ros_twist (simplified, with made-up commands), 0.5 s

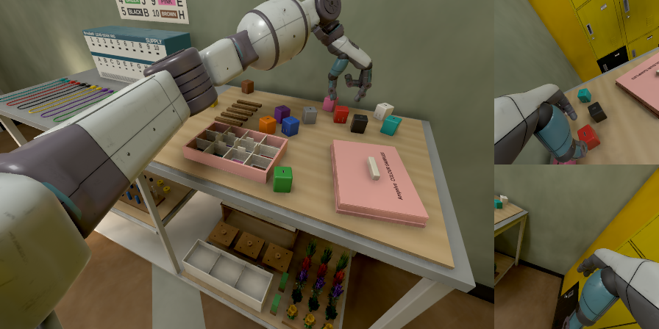R 635 -538 248, 0 0 -100, 100 0 0, 119, tips 21 -14 152, 30 130 154, 6 130 155. L 978 260 99, 2 -3 -100, -46 89 -3, 31, tips 21 -22 153, 22 -94 155, 8 -54 93. Base. Head 40 39. Camera 247 55 378, 59 50 -63, 64 -77 0

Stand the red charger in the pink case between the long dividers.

right_twist: {linear: {x: 0.000, y: 0.000, z: 0.000}, angular: {x: 0.00, y: 0.00, z: 0.00}}
right_gripper: {position: 0.119}
right_thumb: {thumb_x: 0.000, thumb_y: 0.000, thumb_z: 0.000}
right_index: {index_x: 0.000, index_y: 0.000, index_z: 0.000}
right_middle: {middle_x: 0.000, middle_y: 0.000, middle_z: 0.000}
left_twist: {linear: {x: -0.003, y: -0.001, z: -0.018}, angular: {x: 0.00, y: 0.00, z: 0.02}}
left_gripper: {position: 0.032}
left_thumb: {thumb_x: 0.000, thumb_y: 0.000, thumb_z: 0.000}
left_index: {index_x: 0.000, index_y: 0.000, index_z: 0.000}
left_middle: {middle_x: 0.000, middle_y: 0.000, middle_z: 0.000}
cmd_vel: {linear: {x: 0.000, y: 0.000}, angular: {z: 0.000}}
head: {pan: 0.00, tilt: 0.00}
